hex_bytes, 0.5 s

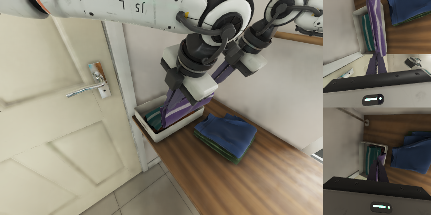R 190 251 411, -28 91 30, 51 41 -76, 6. L 27 250 296, -19 91 37, 53 41 -74, 5. Base. Head 0 42. Camera 469, 0 67 74, 100 0 0

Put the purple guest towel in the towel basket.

81B593A038407F47FCF6E7EA59AA118418007EEFFF800800800800800
